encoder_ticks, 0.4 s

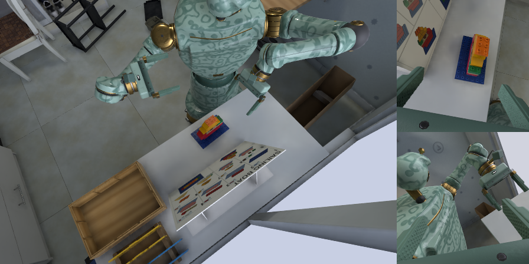R joints 75 52 -8 109 -62 101 -48, 428 -209 355, -26 96 -11, 94 22 -28, 110. L joints 138 41 -92 128 -104 67 16, 491 31 196, 32 -52 -79, -85 -52 -1, 110. Torso joints 114. Base. Camera 898 -127 942, -38 -2 -93, 11 99 -7
2903,2640,1959,3290,1347,3192,1498,110,3615,2514,997,3505,865,2812,2228,110,114,0,0,2048

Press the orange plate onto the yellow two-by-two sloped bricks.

2904,2639,1958,3290,1347,3193,1499,110,3614,2520,997,3508,866,2812,2224,110,114,0,0,2048
